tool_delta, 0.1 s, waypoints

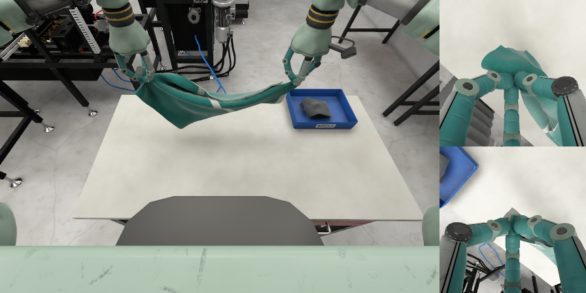R 223 358 462, 0 100 0, -95 -1 -31, 5, tips 0 -12 144, 9 5 142, -8 4 142. L -218 353 461, 0 100 0, 8 0 100, 1, tips 0 11 144, 6 -4 143, -4 -5 142. Base. Head 0 57. Camera 1506, 0 84 54, 100 0 0

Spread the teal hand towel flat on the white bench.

R499498499500500500503t500518489i476487482m522488484 L499503499500500500515t500481487i477514481m521515481 B500500500
